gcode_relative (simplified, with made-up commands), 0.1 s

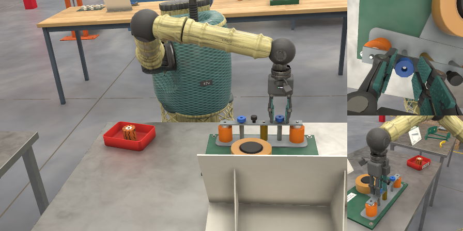R 775 104 104, -1 -1 -100, -44 -90 1, 38. Camera 1928 -448 754, -89 14 -44, 20 97 -10

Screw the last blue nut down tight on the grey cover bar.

G91 G1 X-0.9 Y-0.1 Z-0.2 A0.0 B0.2 C11.8 S37.8
